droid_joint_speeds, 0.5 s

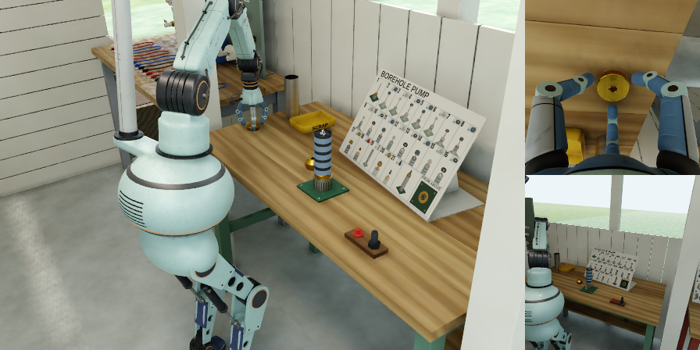R joints -26 49 89 -6 35 -18, 473 251 23, 0 0 -100, 66 75 0, 63, tips 0 -38 146, 34 20 146, -35 20 147. Torso joints 274. Base. Camera -880 -1169 880, 61 62 -49, 69 -72 -6

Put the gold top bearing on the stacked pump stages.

[0.00, 0.03, -0.01, 0.00, -0.02, 0.00, 0.67, 0.000, 0.014, 0.000, -0.011, -0.006, 0.000, 0.013, -0.007, 0.000, 0.000, 0.000, 0.000, 0.000]
